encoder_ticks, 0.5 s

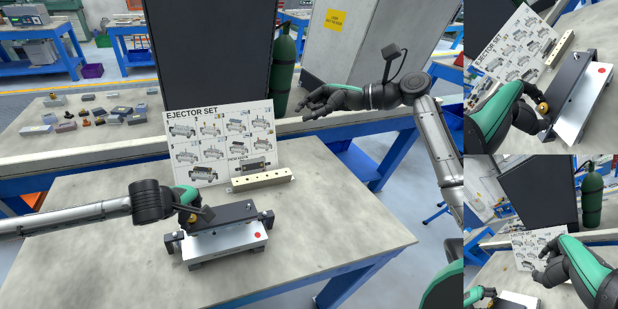R joints 21 44 13 93 88 -76 24, 517 -329 365, 6 84 -54, 100 -8 0, 16, tips 15 25 124, 15 68 125, 6 44 74, -10 40 66, -22 39 60. L joints 75 36 -99 112 37 -58 64, 428 -3 145, -1 0 -100, -88 47 1, 36, tips 15 -21 124, 23 -72 125, 6 -73 125, -10 -40 66, -21 -39 59. Torso joints 369. Base. Head -15 39. Camera 93 -22 637, 73 -20 -65, -26 -97 1
2287,2546,2201,3106,3047,1185,2324,16,15,25,124,15,68,125,6,44,74,-10,40,66,-22,39,60,2903,2453,920,3324,2471,1384,2781,36,15,-21,124,23,-72,125,6,-73,125,-10,-40,66,-21,-39,59,369,0,0,2048,1878,2492

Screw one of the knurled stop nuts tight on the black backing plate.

2288,2546,2201,3105,3047,1185,2323,15,15,26,124,15,69,125,6,44,74,-10,40,65,-21,39,59,2874,2424,938,3324,2415,1282,2906,36,15,-21,124,23,-72,125,6,-73,125,-10,-40,66,-21,-40,60,369,0,0,2048,1878,2491
